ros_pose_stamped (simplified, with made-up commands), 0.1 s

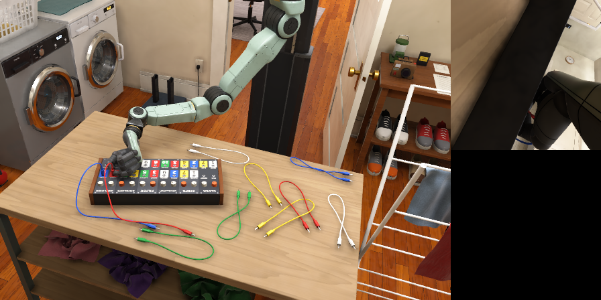R 756 -415 72, 89 -39 -23, 41 91 4, 0, tips 21 42 129, 24 67 132, 8 54 76, -14 52 67. Base. Camera 1662 220 993, -77 -20 -60, -30 95 6
pose: {position: {x: 0.7558, y: -0.4150, z: 0.0723}, orientation: {x: 0.177, y: 0.766, z: -0.114, w: 0.608}}
gripper: {position: 0.0000}
thumb: {thumb_x: 0.0213, thumb_y: 0.0422, thumb_z: 0.1288}
index: {index_x: 0.0244, index_y: 0.0670, index_z: 0.1319}
middle: {middle_x: 0.0083, middle_y: 0.0542, middle_z: 0.0758}
ring: {ring_x: -0.0137, ring_y: 0.0520, ring_z: 0.0672}
base: {forward: 0.0000, left: 0.0000, turn_left: 0.000}

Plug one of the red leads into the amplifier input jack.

pose: {position: {x: 0.7562, y: -0.4154, z: 0.0722}, orientation: {x: 0.177, y: 0.765, z: -0.115, w: 0.608}}
gripper: {position: 0.0017}
thumb: {thumb_x: 0.0213, thumb_y: 0.0390, thumb_z: 0.1283}
index: {index_x: 0.0244, index_y: 0.0705, index_z: 0.1314}
middle: {middle_x: 0.0083, middle_y: 0.0541, middle_z: 0.0762}
ring: {ring_x: -0.0137, ring_y: 0.0520, ring_z: 0.0671}
